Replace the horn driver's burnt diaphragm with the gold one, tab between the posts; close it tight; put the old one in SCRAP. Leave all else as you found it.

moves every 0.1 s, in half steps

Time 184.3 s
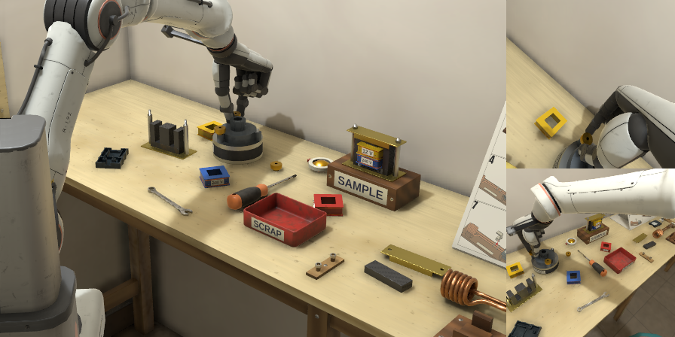C526 R490678694499600500556500583009t521546676i522588678m510564589r486560579l469559572e433588573

R497496497500532500500t500499500i500501500
R497496497500546500500
R499494497500556500500t500498500i499501499
R501494498498562499500t500497500i499501499
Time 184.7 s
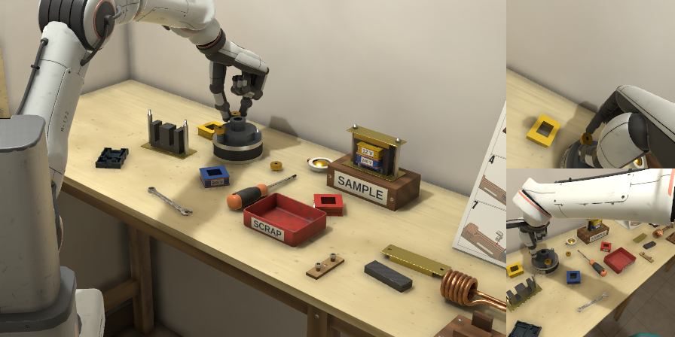C526 R490678694499600501582501558012t521545676i521591678m510564589r486560579l469559572e430589575

R501496498498564499500t500495500i499503499m500500501r500500501l500500501
R500498500498564499500t501495500i500504500m500500503r500496504l500499502
R500500500496564499500i500503500m499498510r500497509l501497507
R498500499496564499500t500498500m499498512r500499506l501498504
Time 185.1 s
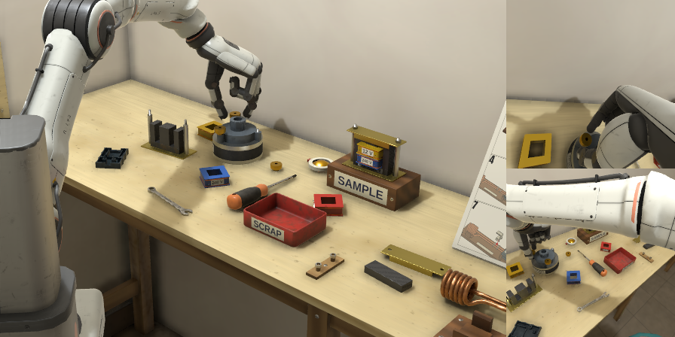C526 R490677694499600501599501513018t522539676i521595678m509563595r486557586l469557577e428596584

R499500497498564499500m499500507r500500504l501498507
R501498498498558499500i500499500m500501505r500500503l501499506
R501498498496552499500m500500503l501499506
R499502497496544501500m500500503r500500503l501500503
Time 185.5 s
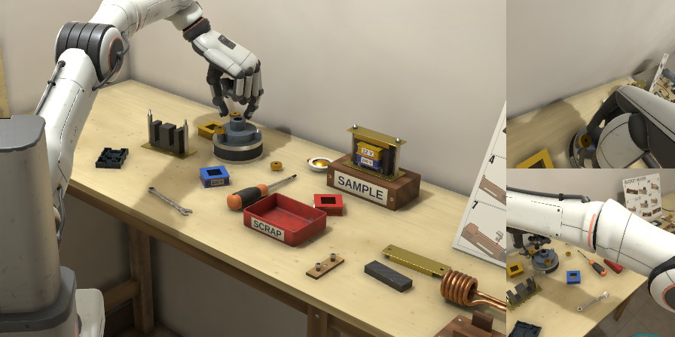C526 R490677694500600501596500471019t521539676i522595678m509562602r486557590l470555584e429611596

R499506497497534501500m500500503r500500503
R499504497498518499500r500500503
Rm500499502
hold
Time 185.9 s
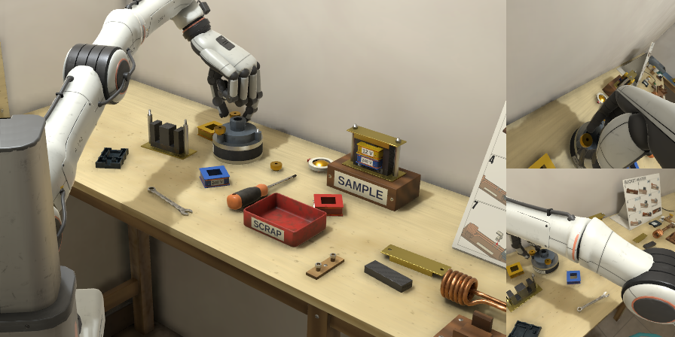C526 R490678694500600500592500460018t521539676i522594678m509562605r486557593l470556584e430622603

Rr500500501
Rt500501500i500498500
Rt500504500i500495500
hold
R499498497502498501500t500504500i500495500
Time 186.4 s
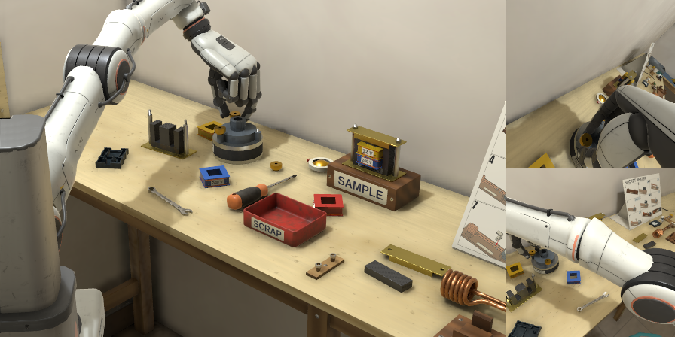C526 R490678694500600500592500461013t521542676i522591678m509561605r486557594l470556584e431623603

Rt500503500i500495500
R501498496500498500500t500503500i500495500
R501500498500496500500t500499500i500499500
R501498498500486500500t500504499i500495499m500500499r500500499l500500499
